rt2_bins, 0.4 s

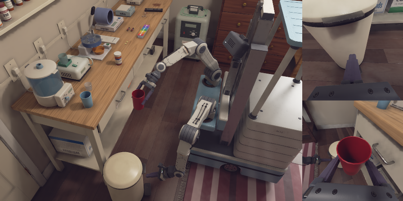R 692 321 679, 36 74 -56, 91 -40 5, 72. L 554 581 251, 81 9 -58, 11 -99 0, 0. Camera 310 1241 1668, 22 -67 -71, -96 -30 -1

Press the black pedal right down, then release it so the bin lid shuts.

0 128 128 106 128 128 128 43 128 128 107 128 128 128 255
